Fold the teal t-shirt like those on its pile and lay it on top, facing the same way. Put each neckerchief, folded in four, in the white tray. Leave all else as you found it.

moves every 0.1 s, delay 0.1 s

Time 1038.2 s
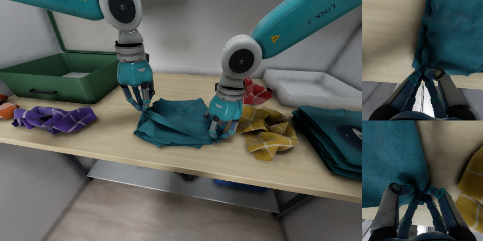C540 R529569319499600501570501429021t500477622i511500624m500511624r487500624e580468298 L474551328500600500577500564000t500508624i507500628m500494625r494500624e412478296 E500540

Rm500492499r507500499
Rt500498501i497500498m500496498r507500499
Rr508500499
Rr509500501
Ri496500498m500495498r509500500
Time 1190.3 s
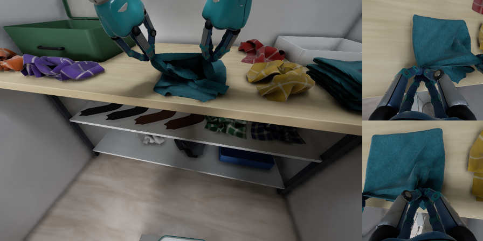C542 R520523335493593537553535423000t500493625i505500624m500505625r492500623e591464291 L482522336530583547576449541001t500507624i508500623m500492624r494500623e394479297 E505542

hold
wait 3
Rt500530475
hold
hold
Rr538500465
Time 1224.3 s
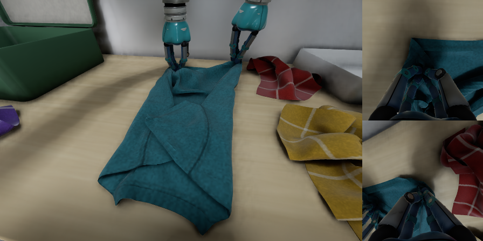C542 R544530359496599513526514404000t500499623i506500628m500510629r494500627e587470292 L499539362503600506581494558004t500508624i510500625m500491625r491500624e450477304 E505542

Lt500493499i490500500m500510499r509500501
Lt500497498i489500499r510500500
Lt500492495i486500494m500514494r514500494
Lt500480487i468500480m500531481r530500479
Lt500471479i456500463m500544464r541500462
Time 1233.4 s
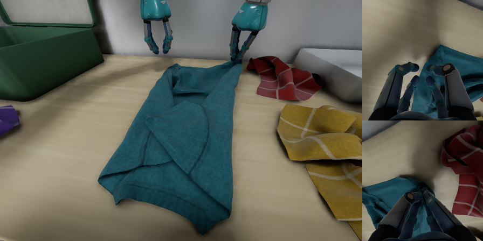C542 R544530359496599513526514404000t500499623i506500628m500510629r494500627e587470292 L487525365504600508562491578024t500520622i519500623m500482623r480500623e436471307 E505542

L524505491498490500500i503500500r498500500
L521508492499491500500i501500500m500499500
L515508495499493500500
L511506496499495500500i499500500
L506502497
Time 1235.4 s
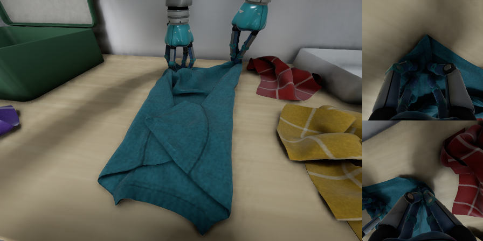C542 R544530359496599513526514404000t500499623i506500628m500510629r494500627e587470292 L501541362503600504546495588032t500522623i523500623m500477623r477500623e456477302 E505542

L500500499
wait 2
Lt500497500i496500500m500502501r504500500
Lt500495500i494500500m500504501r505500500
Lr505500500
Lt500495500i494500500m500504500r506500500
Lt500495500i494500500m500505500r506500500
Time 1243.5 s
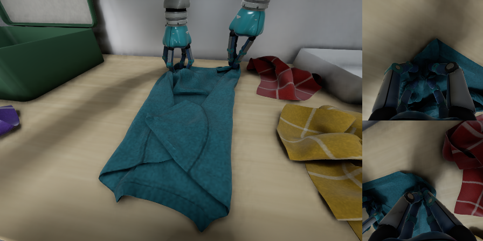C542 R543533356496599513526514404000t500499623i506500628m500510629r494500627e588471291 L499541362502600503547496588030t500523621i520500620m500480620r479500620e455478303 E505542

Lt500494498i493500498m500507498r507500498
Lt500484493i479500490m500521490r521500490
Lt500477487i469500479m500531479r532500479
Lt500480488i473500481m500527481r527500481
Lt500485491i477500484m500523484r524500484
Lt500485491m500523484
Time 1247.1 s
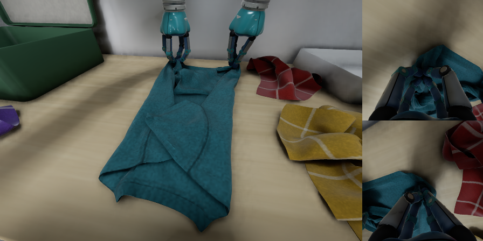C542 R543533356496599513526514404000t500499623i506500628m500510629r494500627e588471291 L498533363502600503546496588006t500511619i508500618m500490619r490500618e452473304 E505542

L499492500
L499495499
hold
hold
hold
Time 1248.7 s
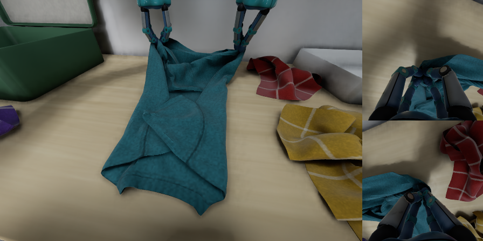C542 R541519350495599513535514407000t500499623i506500628m500510629r494500627e594463290 L485519360504600506565493576006t500510619i508500618m500490619r490500618e430468307 E505542

R498482489500498500500 L488483490501505499500
R498483488500498500500 L489483488501506500500
R498483488500498500500 L490482488501505500500
R498484488500498500500 L491483488500505499500
R499486489500498500500 L493485489500505499500
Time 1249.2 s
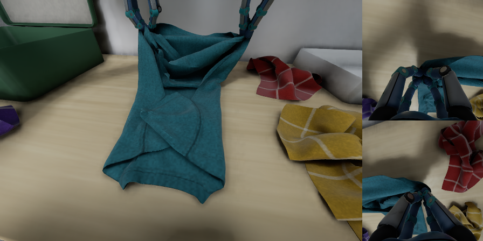C542 R540509344495599513540514409000t500499623i506500628m500510629r494500627e597458288 L479510355505600508572491569006t500510619i508500618m500490619r490500618e419465306 E505542

R499488491500498499500 L494488491
R499491493 L496491493500502500500
L498494496
L500497498
hold
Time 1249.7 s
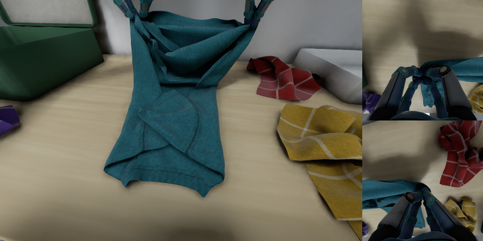C542 R540505340496599513542514410000t500499623i506500628m500510629r494500627e599455288 L476505351507599508576490564006t500510619i508500618m500490619r490500618e414463306 E505542

hold
hold
R500498499
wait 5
R500501503 L500501503501500500500
R501504507 L501504507502500500500
R503508512501501500500 L502507511502500500500
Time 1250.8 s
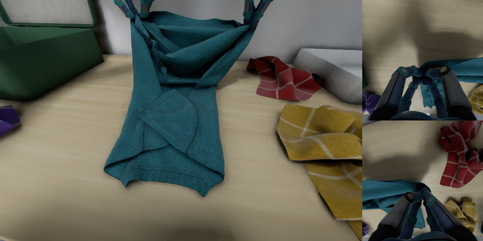C542 R540505341496599513542514410000t500499623i506500628m500510629r494500627e598455288 L476506352507599508576489564006t500510619i508500618m500490619r490500618e414463306 E505542

R504510516502502500500 L503510515502500499500
R504512518502502501500 L503513517503500499500
R503514519501502501500 L503515518504500500500
R503515518502502500500 L503515517504500500500
R503516517502502500500 L504516516503500499500
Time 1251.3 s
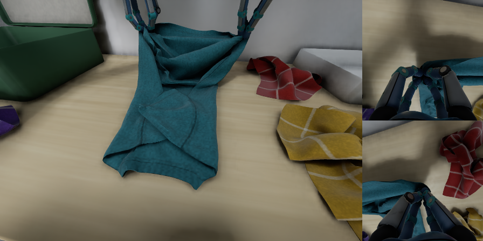C542 R542513351495599515539516409000t500499623i506500628m500510629r494500627e595459289 L478513361508599513576485564006t500510619i508500618m500490619r490500618e419466307 E505542

R503517517502502499500 L503517516503500499500
R503518517502502499500 L503518516504500500500m500528478
R503519516502502499500 L503519515504500501500
R503520515502502499500 L504520513504500500500
R502521512502502499500 L503521511504500500500
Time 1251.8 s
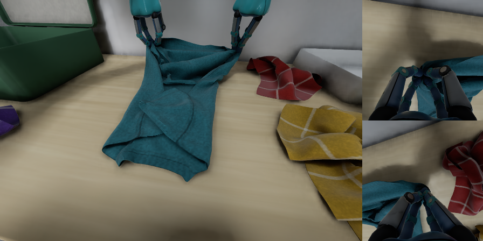C542 R543524360497598518536518408000t500499623i506500628m500510629r494500627e588465292 L481524370508598519576482563006t500510619i508500618m500490619r490500618e426471307 E505542

R501521510502502499500 L501521508503500500500i474500478
R501521508502502500500 L501520506502500500500
R501519505501502501500 L501518504
R500514503500502501500 L500515502
R500510501500502500500 L500510501
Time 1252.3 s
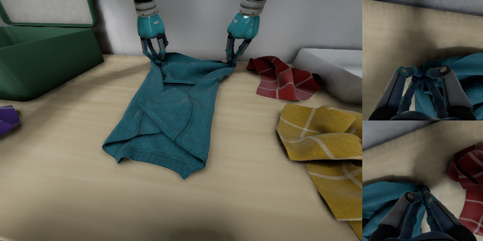C542 R544536365498598521532520408000t500499623i506500628m500510629r494500627e583472292 L481536375508597522575479562006t500510619i508500618m500490619r490500618e431477306 E505542

L500504500
R500500499
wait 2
Li474500479
Lt500488492i482500487m500520486r520500487
Lt500503500i501500499m500501499r501500499
Lt500516504i518500504m500484504r484500504
Lt500519504i521500504m500481504r481500504
Lt500516503i520500504m500480504r481500504
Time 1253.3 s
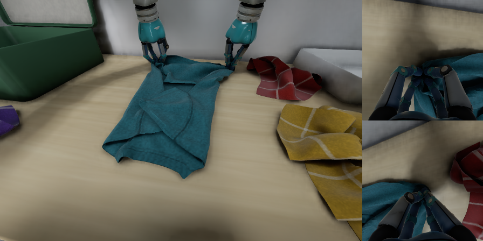C542 R544538366498598521531520407000t500499623i506500628m500510629r494500627e581474293 L481538375508597522575479562014t500515620i512500619m500487620r487500620e432478306 E505542

Lt500506501i509500502m500490502r491500502
Lm500497500
Lt500499500
Li499500500r501500500
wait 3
L500494499
L500489498
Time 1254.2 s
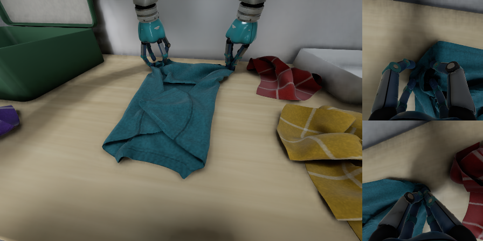C542 R544538366498598521531520407000t500499623i506500628m500510629r494500627e581474293 L481538375508597523575479562044t500529623i529500623m500471623r471500623e432478306 E505542

L499483498
L499479498t500499500i499500500r501500500
L498478497t500495499i493500498m500505499r507500498
L497478495499501500500t500498500i498500500m500502500r502500500
L495479491499501501500t500496498i494500498m500505498r506500498
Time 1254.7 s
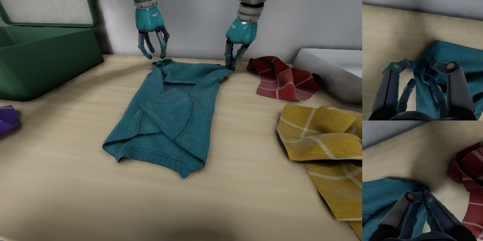C542 R544538366498598521531520407000t500499623i506500628m500510629r494500627e581474293 L481529374508597523575479562042t500527623i527500623m500472623r473500623e429474307 E505542

L493480487499502501500t500501500i502500500m500500501r498500500
L492483484499502501500
L491486484498501501500i503500501r497500501
L492490486
L494493489499501500500
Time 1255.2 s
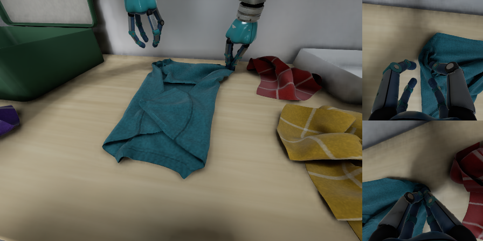C542 R544538366498598521531520407000t500499623i506500628m500510629r494500627e581474293 L477520368507598520577482561039t500527623i526500623m500473623r474500623e421469307 E505542

L497496493
hold
L500498499
hold
L500498498t500504500i504500500m500496500r496500500
L502498493499500501500t500513500i513500500m500487500r487500500
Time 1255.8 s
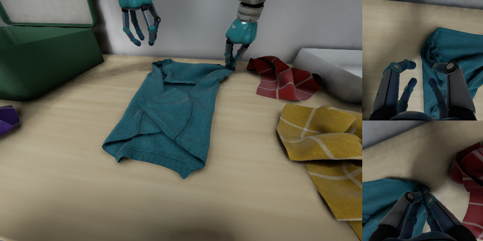C542 R544538366498598521531520407000t500499623i506500628m500510629r494500627e581474293 L475519365507598519578482560040t500527623i527500623m500473623r473500623e417469306 E505542

L504499486498500501500t500519500i519500500m500480500r481500500
L507499478496501501500
L508499472495502502500m500490499
L510499467494502503500
L511500463493501503500
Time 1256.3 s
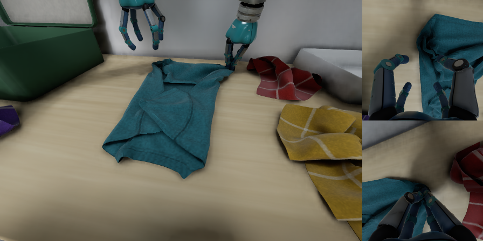C542 R544538366498598521531520407000t500499623i506500628m500510629r494500627e581474293 L478519356505599514579487560077t500546623i545500623m500455624r455500623e416469306 E505542

L512501462493502502500
L511501462493502502500t500504500i504500500m500496500r496500500e502507500
L511501462494501502500t500505500i506500500m500495500r494500500
L512502462496501502500
L513503460
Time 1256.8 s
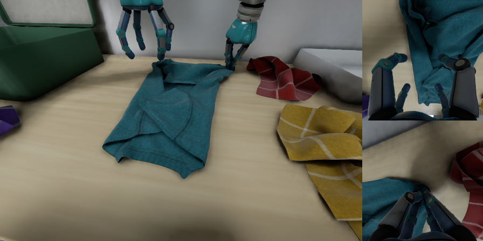C542 R544538366498598521531520407000t500499623i506500628m500510629r494500627e581474293 L484520335501600502581498558085t500549623i549500623m500451623r451500623e416471306 E505542

L514505458499500500500t500501500
L514507458
L513509460
L511511464
L509513468
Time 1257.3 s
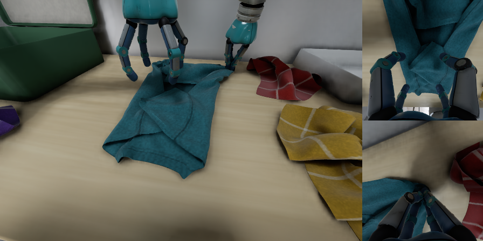C542 R544538366498598521531520407000t500499623i506500628m500510629r494500627e581474293 L491524313500600501582500558089t500551623i552500623m500449623r448500623e418474306 E505542

L505516476
L502519484
L501518489
L500515493
L500509497
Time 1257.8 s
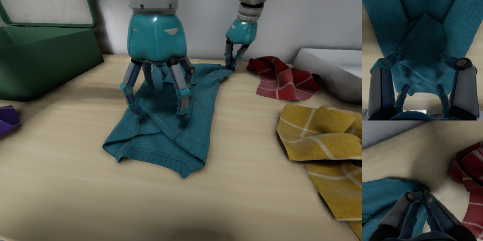C542 R544538366498598521531520407000t500499623i506500628m500510629r494500627e581474293 L493533302500600500581500558089t500551623i552500623m500449623r448500623e421481305 E505542

hold
hold
hold
L499500499
L499502499
L500504499
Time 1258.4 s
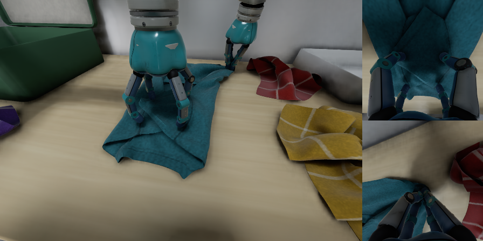C542 R544538366498598521531520407000t500499623i506500628m500510629r494500627e581474293 L493536301500600500581500558089t500551623i552500623m500449623r448500623e421482305 E505542

L500505500
L500506500
L500506499
L500504498
L500502499
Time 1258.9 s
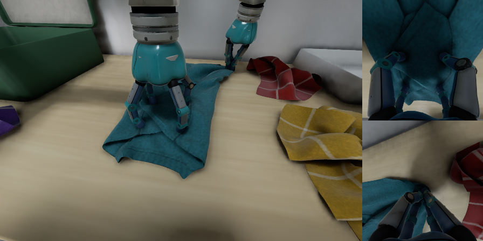C542 R544538366498598521531520407000t500499623i506500628m500510629r494500627e581474293 L493540301500600500581500558089t500551623i552500623m500449623r448500623e420484304 E505542

L500501499
hold
hold
R500498498499500500500 L500501495
R501497496498500500500 L499501491
R501497492498500500500 L498501486
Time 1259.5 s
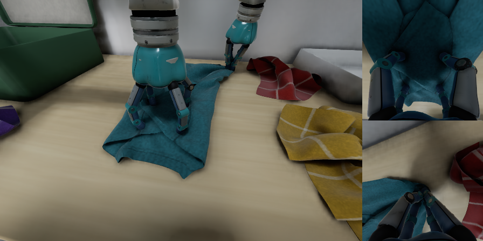C542 R544538366498598520531520407000t500499623i506500628m500510629r494500627e581474293 L493540301500600501581499558089t500552623i552500623m500449623r448500623e420485304 E505542

R500497489498501500500 L498501482
R500497486497501500500 L498501478i498500500
R500497483497501500500 L498501476
R500497481497501500500 L498501475t500500501i498500501
R500497479497501499500 L498501475
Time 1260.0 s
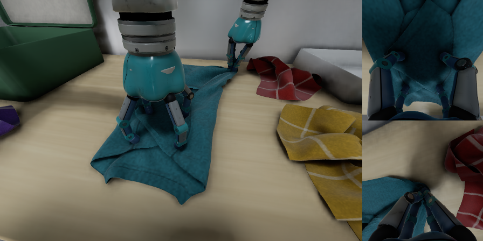C542 R544537359498599515530515406000t500499623i506500628m500510629r494500627e586473292 L492540292500600501581499558090t500552623i552500623m500449623r449500623e421486304 E505542

R498498476496501499500 L498501475i498500501
R498498475496501500500t500527477 L498501475t500499500
R499498475497501500500 L498501476m500499501
R498498476497500500500 L499501479
R498498480498500500500 L499501483i497500500
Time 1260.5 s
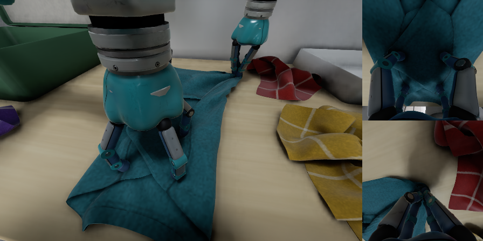C542 R544536347499600510528509405000t500499623i506500628m500510629r494500627e594472290 L491540279501600501582499558090t500552624i553500623m500448623r449500623e423489303 E505542

R498498486 L499501487t500499500
R499499492499500500500 L499501492
Lr499500500
hold
Lt500498499m500500499
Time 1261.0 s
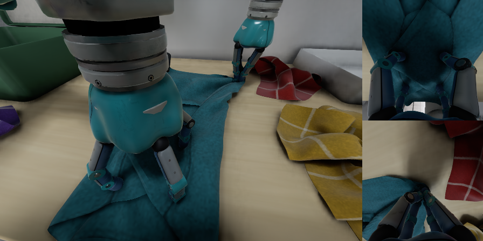C542 R543536340499600507528507404000t500499623i506500628m500510629r494500627e597472289 L491540275500600501581499558090t500552623i552500623m500448624r448500623e425490303 E505542

L499500498m500501499r501500500
L499494499t500495500i493500500m500505500r507500500
L500485500t500490500i484500499m500514499r516500499
L499477502t500479498i470500495m500529496r530500495
L498473505t500469492i459500485m500541486r541500485
L497473513t500468488i460500481m500540481r540500481
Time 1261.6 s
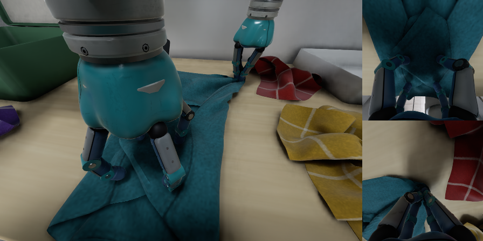C542 R543536340499600507528507404000t500499623i506500628m500510629r494500627e597472289 L491535275500600500582500558065t500540623i536500622m500462622r464500622e425487304 E505542

L495474521t500504503i509500505m500493504r491500505
L493476530t500513507i522500511
L491479537t500515507
L493487527r489500503
L498495510
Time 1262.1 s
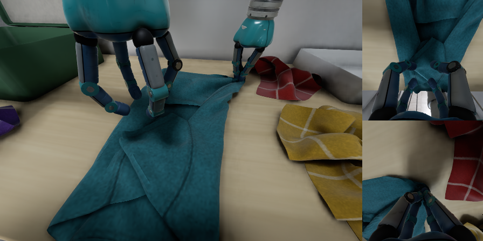C542 R543536340499600507528507404000t500499623i506500628m500510629r494500627e597472289 L488522289500600500582500558045t500530623i528500622m500472622r472500623e418477305 E505542

hold
L500499499
hold
L500499500t500496500i496500500m500504500r504500500
L500498505t500495500m500505500r505500500
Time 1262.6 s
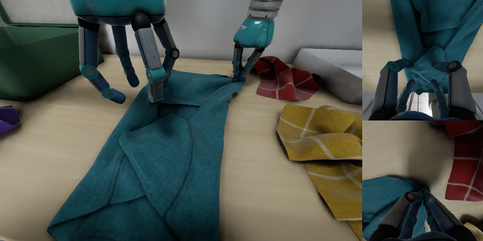C542 R543536340499600507528507404000t500499623i506500628m500510629r494500627e597472289 L487521292500600500582500558049t500532623i531500623m500469623r468500623e417476305 E505542

L499496512t500495500i496500500m500505500r505500500
L497495521t500498500m500502500r502500500
L496495527t500494498i491500497m500510497r510500497
L496496533t500498500i497500500m500502500r502500500
L496496536t500495498i493500498m500508497r508500497
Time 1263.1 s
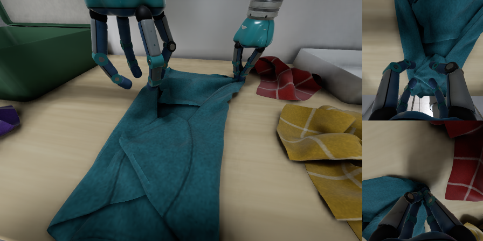C542 R543536340499600507528507404000t500499623i506500628m500510629r494500627e597472289 L486520300500600500582500558037t500525623i526500622m500475623r475500623e414475305 E505542

L496497537t500499501i501500502m500500501r500500501
L496498537502501500500t500495499i493500498m500508498r508500498
L496499537t500487494i481500491m500519491r519500491
L496499536503500499500t500498500i497500500m500502500r502500500
L497500533t500505502i506500503m500492503r493500503
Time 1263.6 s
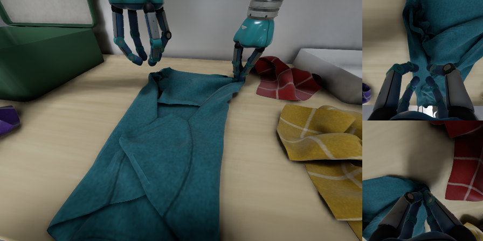C542 R543536340499600507528507404000t500499623i506500628m500510629r494500627e597472289 L484519321500600501582500557018t500517621i515500620m500486620r486500620e414472305 E505542

L497501530503500500500t500508504
L498501523m500493503r493500503
L499500516i503500501
L499499508
hold
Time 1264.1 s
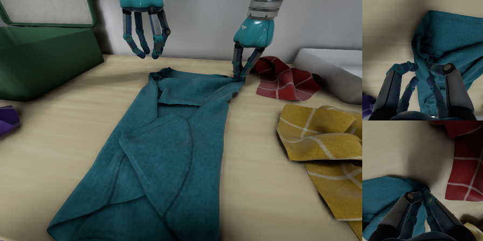C542 R543536340499600507528507404000t500499623i506500628m500510629r494500627e597472289 L483520336501600504582497557029t500522623i521500623m500479623r479500623e416472306 E505542

L500499499501500500500
hold
L500499499t500501500i501500500m500499500r499500500
L501500501
L503502504499501499500r499500500
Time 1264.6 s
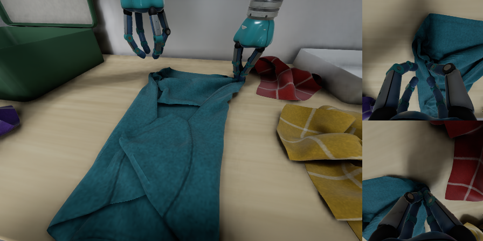C542 R543536340499600507528507404000t500499623i506500628m500510629r494500627e597472289 L483520337501600505582497557030t500522623i522500623m500478623r479500623e416472306 E505542

L505505507499502499500
L506507509499503499500
L506509510499503498500
L506510510498503498500
L505512509498503498500
